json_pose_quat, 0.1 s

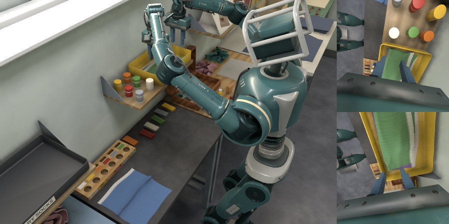R 520 -138 1261, 0 -1 -100, 100 -1 0, 40. L 521 50 1259, 0 1 -100, 100 -1 0, 39. Base. Camera -142 1037 1958, 40 -65 -65, -85 -52 0
{"right": {"position": [0.520, -0.138, 1.261], "rotation": [0.003, 0.712, 0.703, -0.001], "gripper": 0.040}, "left": {"position": [0.521, 0.050, 1.259], "rotation": [0.005, -0.712, -0.702, -0.004], "gripper": 0.039}, "base": [0.000, 0.000, 0.000]}

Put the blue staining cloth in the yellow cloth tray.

{"right": {"position": [0.520, -0.137, 1.261], "rotation": [0.003, 0.712, 0.703, -0.002]}, "left": {"position": [0.521, 0.052, 1.259]}, "base": [-0.001, 0.017, 0.000]}
